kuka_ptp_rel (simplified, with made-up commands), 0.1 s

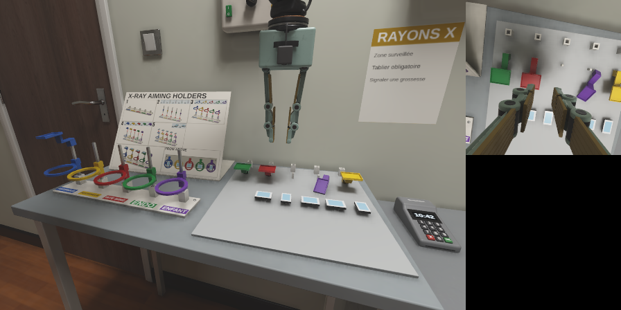R joints 28 33 103 3 43 -33, 712 -346 161, 5 1 -100, 6 -100 -1, 32. Torso joints 50. Camera 135 -400 284, 90 30 -31, 31 -95 -1

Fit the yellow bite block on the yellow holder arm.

PTP_REL {A1 1.29, A2 1.57, A3 -2.36, A4 0.35, A5 1.03, A6 -1.36}
